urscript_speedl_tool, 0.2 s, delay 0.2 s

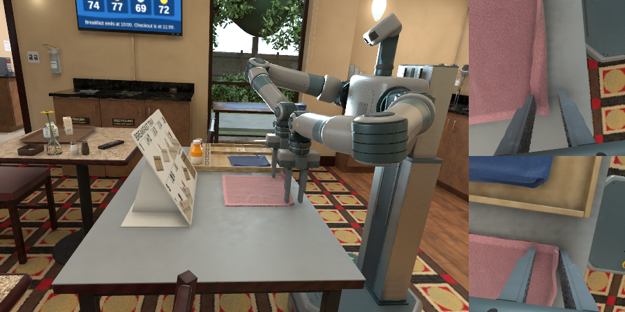R 204 428 1146, 0 100 1, 100 0 7, 34. L 220 428 921, 0 100 0, 100 0 7, 35. Base. Camera 448, 1 30 95, 100 -5 0

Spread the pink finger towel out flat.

speedl(in_tool([0.001, -0.053, -0.135, 0.00, -0.04, 0.00]), a=5) # right
rq_move(117) # right
speedl(in_tool([0.000, -0.052, -0.134, 0.00, 0.00, 0.00]), a=5) # left
rq_move(116) # left
set_base([0.000, 0.000, 0.00])
